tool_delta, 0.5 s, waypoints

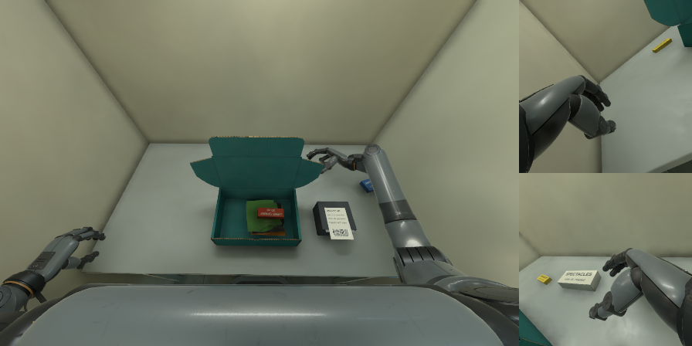R 238 591 472, -82 56 -12, -14 1 99, 77, tips 17 0 124, 28 93 125, 6 93 125, -13 40 67. L -498 557 126, 0 94 35, 0 35 -94, 29, tips 17 -24 123, 26 -70 124, 6 -70 124, -15 -70 121. Base. Head 0 54. Camera 678, 0 81 58, 100 0 0

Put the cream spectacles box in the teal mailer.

R501526519499500500501t500500500i500500500m500500500r500500499 L500500500500500500501t500500500i500500500m500500500r500500500 B500500500
